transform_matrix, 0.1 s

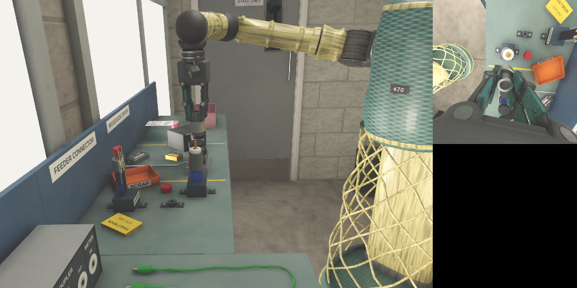R 782 -310 234, -2 -1 -100, 62 -79 -1, 25. Base. Camera 1304 413 449, -60 -73 -33, -77 64 -3
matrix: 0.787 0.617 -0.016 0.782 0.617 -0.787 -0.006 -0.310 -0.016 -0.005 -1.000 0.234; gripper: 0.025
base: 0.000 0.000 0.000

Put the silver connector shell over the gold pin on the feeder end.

matrix: 0.786 0.618 -0.010 0.792 0.618 -0.786 -0.004 -0.300 -0.010 -0.003 -1.000 0.228; gripper: 0.000
